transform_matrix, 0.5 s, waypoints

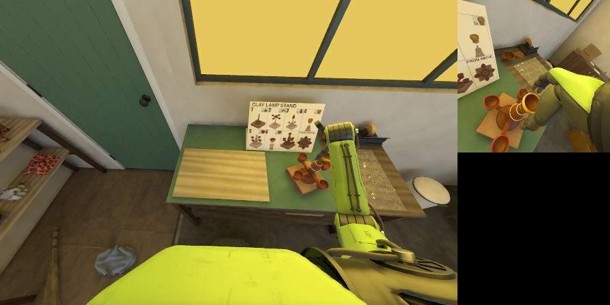R 510 -425 1065, 0 6 -100, 34 -94 -6, 76, tips 15 1 125, 24 92 126, 6 92 126, -10 40 63. Base. Camera 121 2 1638, 56 2 -83, 3 -100 0
matrix: 0.942 0.336 0.002 0.510 0.335 -0.940 0.063 -0.425 0.024 -0.059 -0.998 1.065; gripper: 0.076; thumb: 0.015 0.001 0.125; index: 0.024 0.092 0.126; middle: 0.006 0.092 0.126; ring: -0.010 0.040 0.063
base: 0.000 0.000 0.000

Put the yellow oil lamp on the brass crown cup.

matrix: 0.945 0.328 0.003 0.510 0.327 -0.943 0.063 -0.425 0.024 -0.059 -0.998 1.080; gripper: 0.078; thumb: 0.015 -0.001 0.124; index: 0.024 0.093 0.126; middle: 0.006 0.093 0.126; ring: -0.010 0.040 0.066
base: 0.000 0.000 -0.001
